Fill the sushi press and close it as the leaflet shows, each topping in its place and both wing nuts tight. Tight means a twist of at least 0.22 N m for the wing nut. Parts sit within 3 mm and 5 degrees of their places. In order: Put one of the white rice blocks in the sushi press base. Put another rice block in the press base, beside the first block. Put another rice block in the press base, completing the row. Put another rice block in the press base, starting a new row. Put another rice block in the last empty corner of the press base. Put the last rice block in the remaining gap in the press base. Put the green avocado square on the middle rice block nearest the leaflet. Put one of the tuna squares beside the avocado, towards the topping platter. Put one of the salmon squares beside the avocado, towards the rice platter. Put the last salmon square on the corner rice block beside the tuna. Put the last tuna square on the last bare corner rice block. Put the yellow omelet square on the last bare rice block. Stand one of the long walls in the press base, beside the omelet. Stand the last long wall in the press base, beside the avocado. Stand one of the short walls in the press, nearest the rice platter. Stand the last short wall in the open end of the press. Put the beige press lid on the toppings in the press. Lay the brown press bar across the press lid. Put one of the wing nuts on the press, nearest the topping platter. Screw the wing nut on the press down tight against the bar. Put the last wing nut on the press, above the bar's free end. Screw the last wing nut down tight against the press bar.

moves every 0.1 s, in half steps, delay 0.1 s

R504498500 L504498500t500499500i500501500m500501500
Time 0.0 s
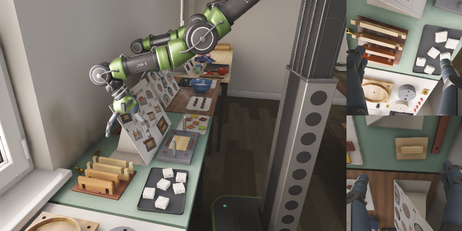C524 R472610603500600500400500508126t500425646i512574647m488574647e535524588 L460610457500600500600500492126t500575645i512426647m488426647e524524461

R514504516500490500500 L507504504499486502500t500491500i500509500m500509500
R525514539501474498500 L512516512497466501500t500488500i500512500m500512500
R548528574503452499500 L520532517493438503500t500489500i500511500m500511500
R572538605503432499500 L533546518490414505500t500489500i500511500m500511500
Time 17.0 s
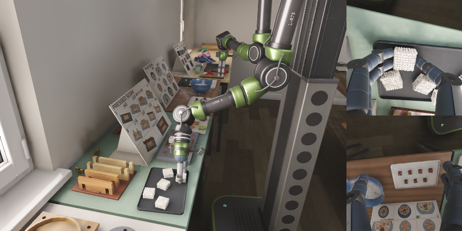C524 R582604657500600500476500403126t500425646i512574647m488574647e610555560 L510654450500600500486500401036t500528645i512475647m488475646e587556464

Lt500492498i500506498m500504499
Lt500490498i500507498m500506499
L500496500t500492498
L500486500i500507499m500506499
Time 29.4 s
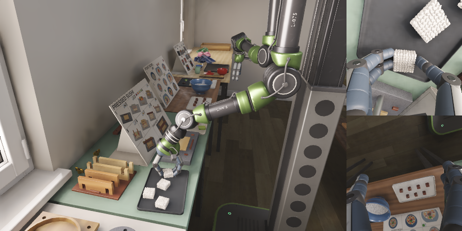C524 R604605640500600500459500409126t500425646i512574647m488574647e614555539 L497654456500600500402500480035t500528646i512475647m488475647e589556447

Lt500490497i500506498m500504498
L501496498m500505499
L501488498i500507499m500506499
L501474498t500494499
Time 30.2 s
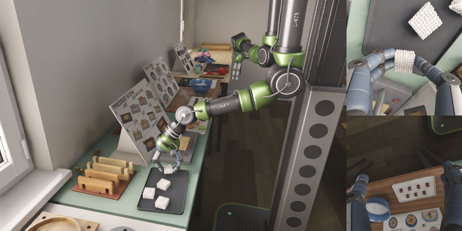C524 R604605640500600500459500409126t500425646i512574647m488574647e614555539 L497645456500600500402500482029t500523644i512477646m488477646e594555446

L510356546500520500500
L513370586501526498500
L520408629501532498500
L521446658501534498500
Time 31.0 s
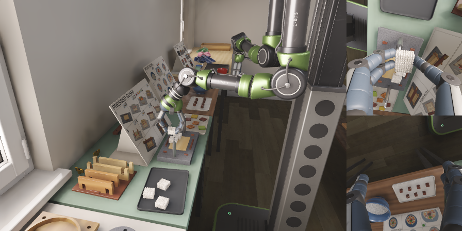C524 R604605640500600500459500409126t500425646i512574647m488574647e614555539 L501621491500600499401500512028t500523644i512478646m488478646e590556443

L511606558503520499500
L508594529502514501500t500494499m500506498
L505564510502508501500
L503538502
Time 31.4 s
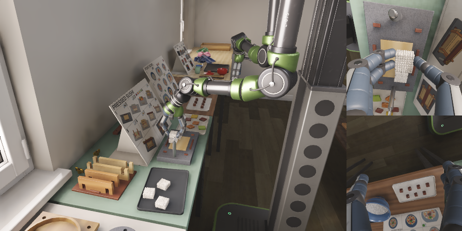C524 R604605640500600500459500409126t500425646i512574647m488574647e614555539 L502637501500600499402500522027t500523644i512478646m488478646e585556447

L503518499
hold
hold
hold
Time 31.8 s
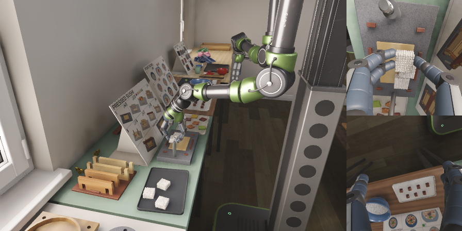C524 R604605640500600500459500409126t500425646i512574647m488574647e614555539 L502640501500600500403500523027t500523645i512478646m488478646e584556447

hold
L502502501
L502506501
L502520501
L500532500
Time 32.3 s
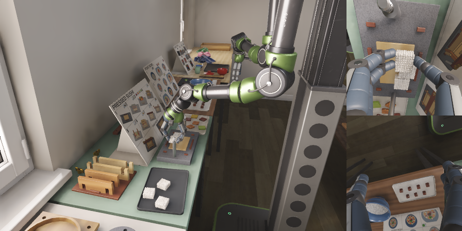C524 R604605640500600500459500409126t500425646i512574647m488574647e614555539 L502641501500600500403500523027t500523645i512478646m488478646e584556447

L501536498
L501530498
hold
hold
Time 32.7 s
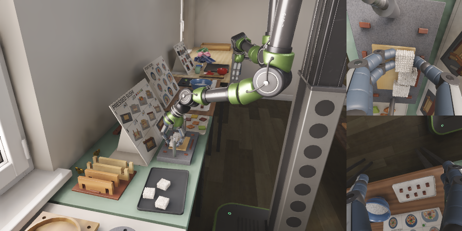C524 R604605640500600500459500409126t500425646i512574647m488574647e614555539 L502647501500600500403500523027t500523645i512478646m488478646e582556449

L501502498
hold
hold
hold
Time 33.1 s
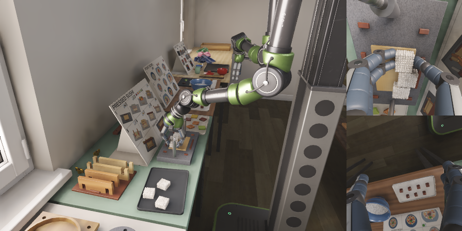C524 R604605640500600500459500409126t500425646i512574647m488574647e614555539 L502647501500600500403500523029t500523645i512477646m488477646e582556449

Lt500497499i500503499m500503499
Lt500499500i500500501m500500501
Lt500502500i500498500m500498500
Lt500503500i500497500m500497500
Lt500504500i500496500m500496500
Lt500508500i500492500m500492500
hold
Lt500506500i500494500m500494500
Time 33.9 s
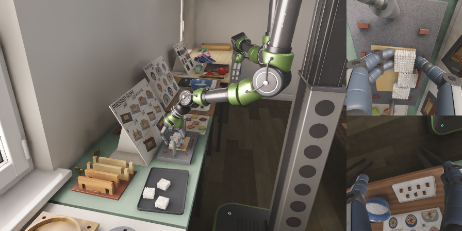C524 R604605640500600500459500409126t500425646i512574647m488574647e614555539 L502647501500600500403500523041t500530645i512472646m488472646e582556449

hold
hold
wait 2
L503488499
L503470499
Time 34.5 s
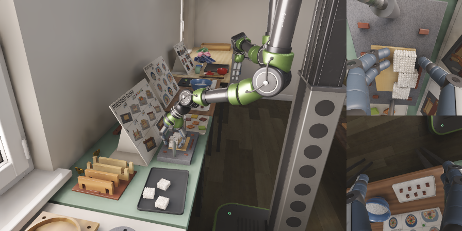C524 R604605640500600500459500409126t500425646i512574647m488574647e614555539 L502647501500600500403500523049t500534645i512468646m488468646e582556449

L503444499500496500500
L501420498500490500500
L500390496500478500500
L498358487500464500500
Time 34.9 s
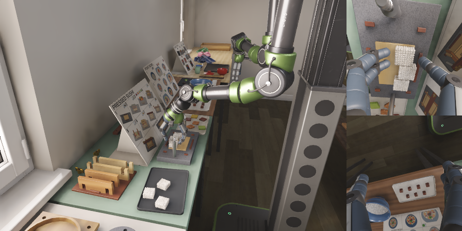C524 R604605640500600500459500409126t500425646i512574647m488574647e614555539 L502638501500600500402500520049t500534645i512467646m488468646e585556446

L495364455500446500500
L487404406500428500500
L481462359500414500500
L477514331498410499500
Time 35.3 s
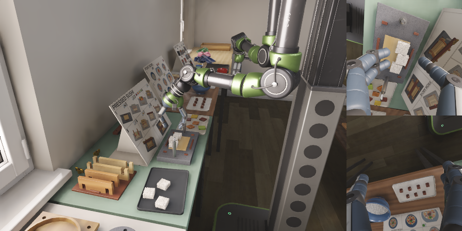C524 R604605640500600500459500409126t500425646i512574647m488574647e614555539 L501619493500600501400500490049t500534645i512467646m488468646e589556444

L474548320498410499500
L474566316498412499500
L474574320498414499500
L475578326497416501500
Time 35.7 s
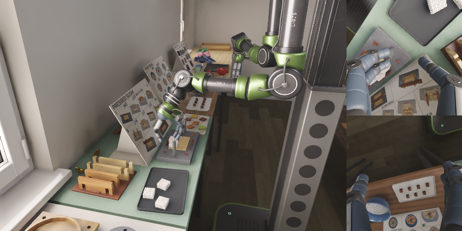C524 R604604640500600500459500409126t500425646i512574647m488574647e614555539 L497626465500600501417501445049t500534645i512467646m488468646e591556445

L481582350497424501500
L486580388497440501500
L493568428497458501500
L497546463
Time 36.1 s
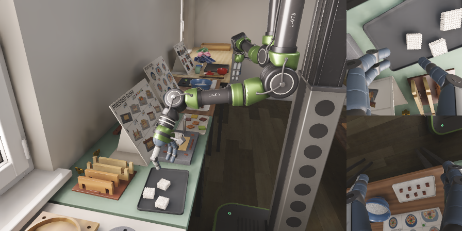C524 R604605640500600500459500409126t500425646i512574647m488574647e614555539 L493638443500600501444501417049t500534645i512467646m488468646e584556448

L500526484
L501512494
hold
hold
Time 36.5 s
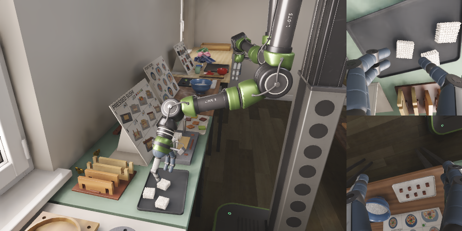C524 R604605640500600500459500409126t500425646i512574647m488574647e614555539 L493643440500600500450500413049t500534645i512467646m488468646e582556448

hold
L505512496
L508526495
L508540495
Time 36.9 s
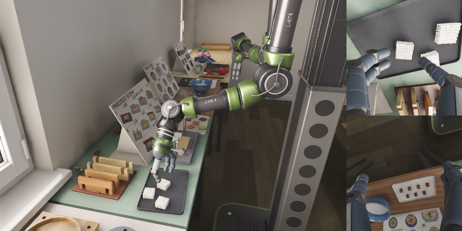C524 R604605640500600500459500409126t500425646i512574647m488574647e614555539 L493645440500600500450500413049t500534645i512467646m488468646e582556448

L505548496
L504546498
L503538499
L503526499
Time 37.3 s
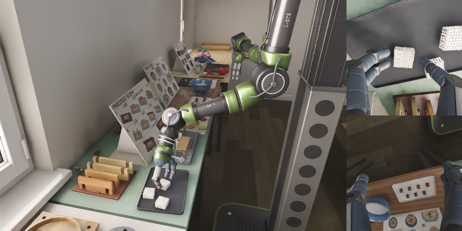C524 R604605640500600500459500409126t500425646i512574647m488574647e614555539 L494652439500600500450500413049t500534645i512467646m488468646e579556448

hold
hold
hold
hold
Lt500497500i500504500m500504500
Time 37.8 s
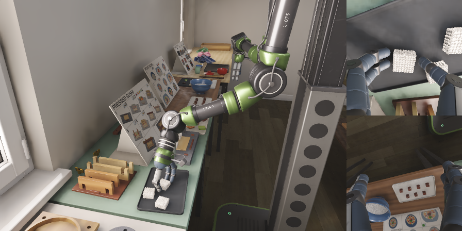C524 R604605640500600500459500409126t500425646i512574647m488574647e614555539 L494654439500600500450500413049t500534645i512467646m488468646e578556448

Lt500496500
Li500505500m500504500
Lt500496500i500505500m500504500
Lt500496500i500504500m500504500
Li500504500m500504500
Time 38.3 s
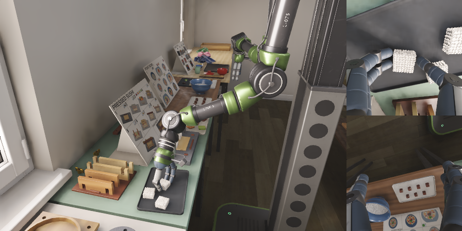C524 R604605640500600500459500409126t500425646i512574647m488574647e614555539 L494654439500600500450500413039t500529645i512473646m488472646e578556448

Lt500496500i500504500m500504500
Lt500501500i500505500m500504500
Lt500499500i500501500m500501500
Lt500495499i500503499m500503499
Lt500491498i500504499m500504499
hold
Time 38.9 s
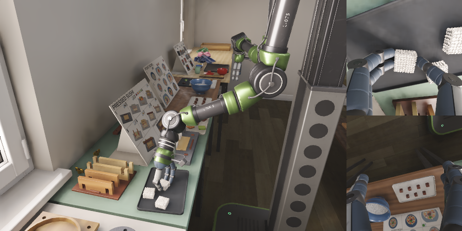C524 R604605640500600500459500409126t500425646i512574647m488574647e614555539 L494654439500600500450500413034t500527645i512476647m488476646e578556448

L503496499t500492498i500506498m500506498
L503488499i500507498m500507498
L503472499
L501448498m500506499
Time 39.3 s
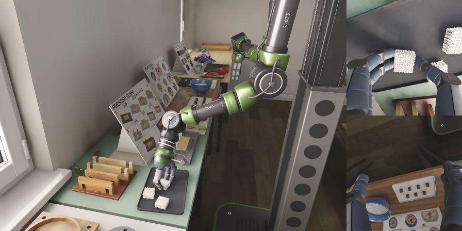C524 R604605640500600500459500409126t500425646i512574647m488574647e614555539 L494653439500600500450500413030t500525645i512477646m488477646e579556448

L500420500500498500500
L503384499500496500500
L502350504500494500500
L512336526500492500500
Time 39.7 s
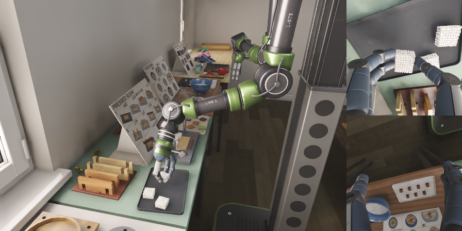C524 R604605640500600500459500409126t500425646i512574647m488574647e614555539 L494639439500600500451500413029t500524644i512478646m488478646e585556448

L521342557500490500500
L535394604500488500500
L547450641501486498500t500493499i500505499m500505499
L555496667501484498500
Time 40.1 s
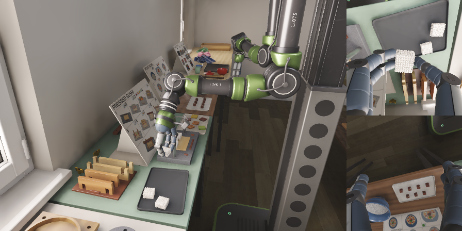C524 R604604640500600500459500409126t500425646i512574647m488574647e614555539 L497618450499600500456499410028t500524644i512478646m488478646e589556446

L559520679501484498500
L559532684501484498500
L561538685501484498500t500493498i500507499m500506499
L561538685501484498500
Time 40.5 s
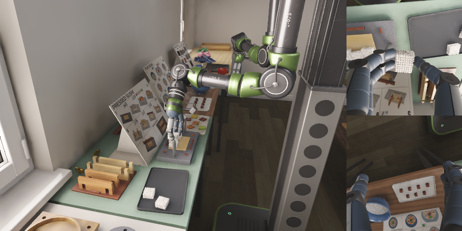C524 R604605640500600500459500409126t500425646i512574647m488574647e614555539 L505620478499600499464499407028t500523645i512478646m488478646e583556448

L561540685501484498500
L559552676501484498500
L553568659503486499500
L541578617503488499500
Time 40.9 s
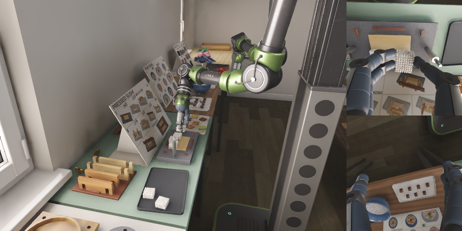C524 R604605640500600500459500409126t500425646i512574647m488574647e614555539 L514628506500600499472499404027t500523645i512479647m488478646e572554461

L528580573
L516562535503494499500
L508538514
hold
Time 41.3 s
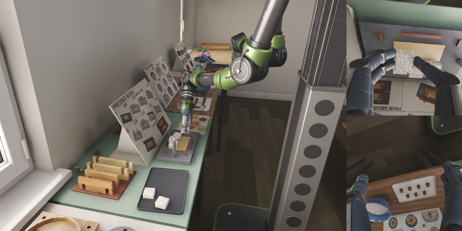C524 R604605640500600500459500409126t500425646i512574647m488574647e614555539 L518639519500600499476499403027t500523645i512479647m488479646e568552470

L503506499500500500500
L503502499
hold
hold
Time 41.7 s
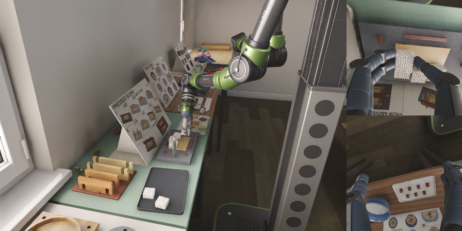C524 R604605640500600500459500409126t500425646i512574647m488574647e614555539 L518641519500600500477500403027t500523645i512479647m488479646e568552471

hold
L501516498
L500532496
L500538496
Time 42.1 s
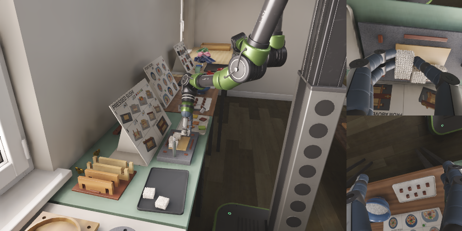C524 R604605640500600500459500409126t500425646i512574647m488574647e614555539 L518642519500600499477499403027t500523645i512479647m488479646e567551472

L499532497
L501520498
hold
L503502499502500501500
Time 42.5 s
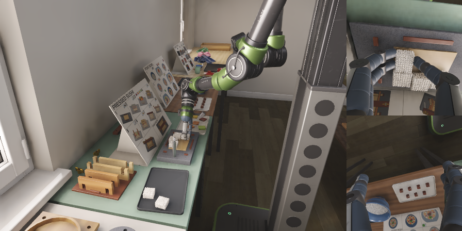C524 R604605640500600500459500409126t500425646i512574647m488574647e614555539 L518647519500600499477499403027t500523645i512479647m488479646e565551474

hold
hold
hold
Lt500496499i500503499m500503499
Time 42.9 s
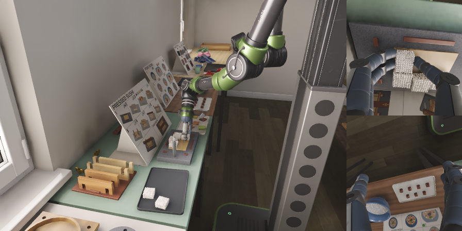C524 R604605640500600500459500409126t500425646i512574647m488574647e614555539 L518647519500600500477500403027t500523645i512479646m488479646e566551473

Lt500499500i500500501m500500501
Lt500501500i500498500m500498500
Lt500502500i500497500m500497500
Lt500504500i500496500m500496500
Lt500508500i500490500m500491500
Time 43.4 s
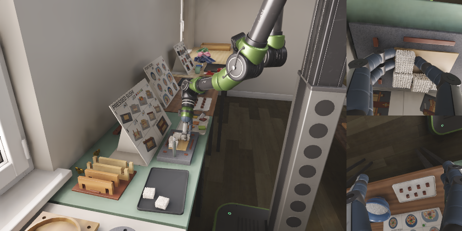C524 R604605640500600500459500409126t500425646i512574647m488574647e614555539 L518647519500600500477500403033t500526645i512476647m488476647e566551473

Lt500510500m500491500
Lt500506500
hold
hold
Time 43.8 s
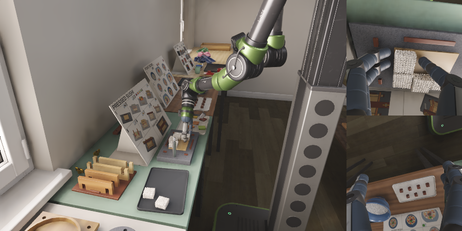C524 R604605640500600500459500409126t500425646i512574647m488574647e614555539 L518647519500600500477500403050t500534645i512467647m488467647e566551473

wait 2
L499488497
L501470498
L500446496
L500426496
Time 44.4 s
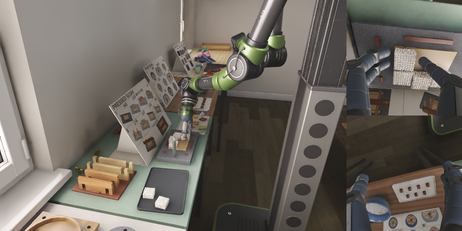C524 R604605640500600500459500409126t500425646i512574647m488574647e614555539 L518643519500600500477500403050t500534645i512467647m488467647e567551472

L494406480500498500500
L483390452500496500500
L466398414
L452426375500496500500
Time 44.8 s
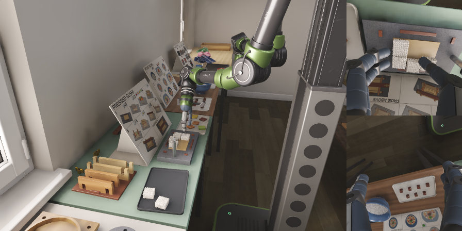C524 R604605640500600500459500409126t500425646i512574647m488574647e614555539 L515628514499600501478500403050t500534645i512467647m488467647e571554463

L440458349498494499500
L434480336
L433490330498494499500
L432496327
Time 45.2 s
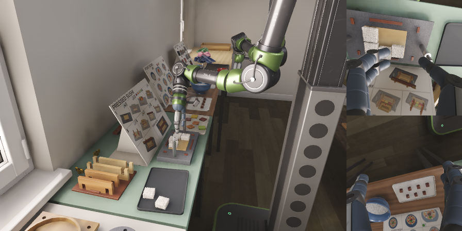C524 R604605640500600500459500409126t500425646i512574647m488574647e614555539 L505622490501600501480501402050t500534645i512467647m488467647e576556454

L432496327499496502500
L432496327499496502500
L432498327499494502500
L432498327
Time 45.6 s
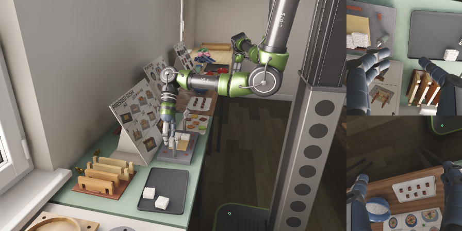C524 R604605640500600500459500409126t500425646i512574647m488574647e614555539 L494622463501600502483502401050t500534645i512467647m488467647e577556450

L431506329496494502500
L434518331
L443546352496496502500
L457584387497496501500
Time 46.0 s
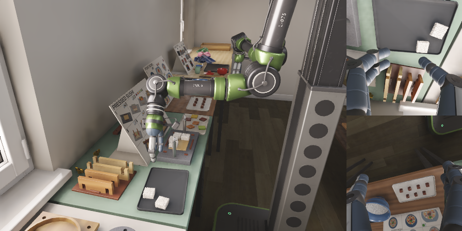C524 R604605640500600500459500409126t500425646i512574647m488574647e614555539 L484625437501600501486501401050t500534645i512467647m488467647e571555449

L472604427499496502500
L486600461
L497576482
L501548494
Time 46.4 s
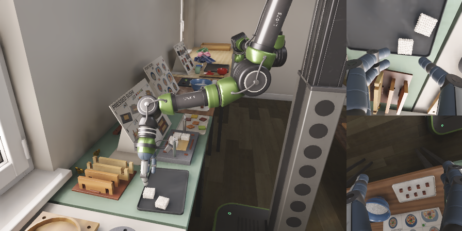C524 R604604640500600500459500409126t500425646i512574647m488574647e614555539 L480640428501600501487501401050t500534645i512467647m488467647e563554447

L501526498
hold
L503504499
hold
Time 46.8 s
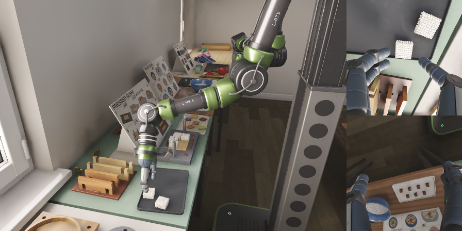C524 R604604640500600500459500409126t500425646i512574647m488574647e614555539 L480643428500600501487501401050t500534645i512467647m488467647e562554447

hold
hold
L502512501
L502526501497498501500
L502540501
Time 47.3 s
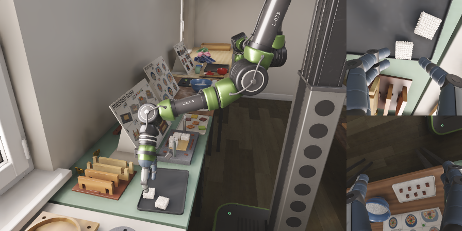C524 R604604640500600500459500409126t500425646i512574647m488574647e614555539 L480644428500600500487500401050t500534645i512467647m488467647e561553447

L502548501
L500546500500500500500
L503538499
L503524499
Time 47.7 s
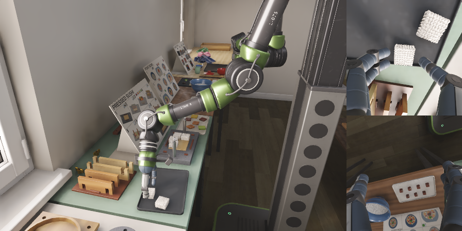C524 R604605640500600500459500409126t500425646i512574647m488574647e614555539 L480651428500600499488499401050t500534645i512467647m488467647e556552447

hold
hold
hold
hold
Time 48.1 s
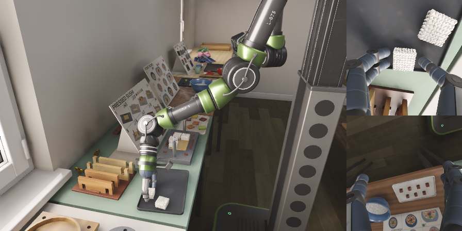C524 R604604640500600500459500409126t500425646i512574647m488574647e614555539 L480654428500600500488500401050t500534645i512467647m488467647e556552447

Lt500496500i500505500m500504500
Lm500505500
Lt500496500i500505500m500505500
Lt500496500i500506500m500505500
Lt500496500i500506500m500505500
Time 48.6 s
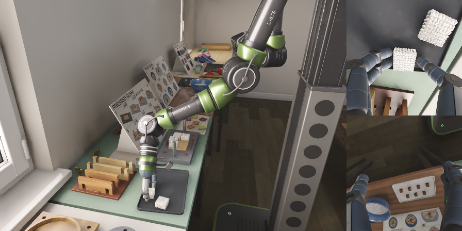C524 R604605640500600500459500409126t500425646i512574647m488574647e614555539 L480654428500600500488500401041t500530645i512472647m488472647e555552447

Lt500496500i500506500m500505500
Lt500496500i500502500m500505500
Lt500499500m500501500
Lt500497499i500504499m500502499
Lt500493498i500507498m500505498
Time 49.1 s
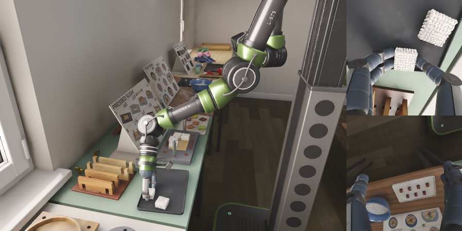C524 R604604640500600500459500409126t500425646i512574647m488574647e614555539 L480654428500600500488500401035t500528645i512476647m488475647e556552447

L501496498t500491498i500508498m500507498
L501486498t500492498
L502474501t500492498i500508498
L505452508m500506499
